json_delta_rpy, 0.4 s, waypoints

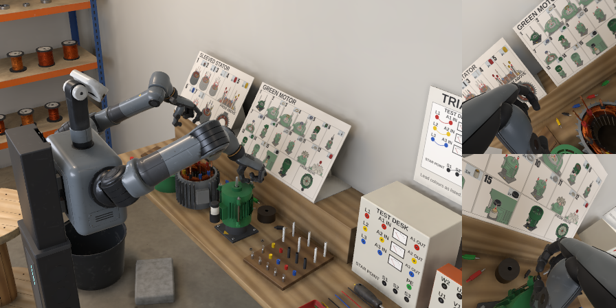R 617 -108 184, -1 -2 -100, 88 -47 0, 4, tips 17 31 107, 25 61 109, 6 44 73, -13 40 66. L 546 260 289, -1 0 -100, -99 -11 1, 28, tips 17 -16 108, 27 -78 109, 6 -44 75, -13 -40 66. Base. Camera -402 -1595 1292, 46 74 -48, 85 -53 0

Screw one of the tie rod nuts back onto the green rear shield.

{"right": {"position": {"x": 2.3, "y": 0.5, "z": 0.1}, "rotation": {"roll": 1.0, "pitch": 0.1, "yaw": 45.8}, "grip": 0.04, "thumb": {"thumb_x": 0.1, "thumb_y": 0.2, "thumb_z": 0.0}, "index": {"index_x": -0.4, "index_y": 0.1, "index_z": 0.0}, "middle": {"middle_x": 0.0, "middle_y": 0.5, "middle_z": 0.7}, "ring": {"ring_x": 0.0, "ring_y": 0.0, "ring_z": 1.0}}, "left": {"position": {"x": 0.0, "y": -0.4, "z": 0.3}, "rotation": {"roll": 0.1, "pitch": 0.0, "yaw": 0.0}, "thumb": {"thumb_x": 0.1, "thumb_y": 0.1, "thumb_z": 0.0}, "index": {"index_x": 0.1, "index_y": -0.3, "index_z": -0.1}, "middle": {"middle_x": 0.0, "middle_y": -0.2, "middle_z": -0.3}, "ring": {"ring_x": -0.2, "ring_y": -0.1, "ring_z": -0.4}}}
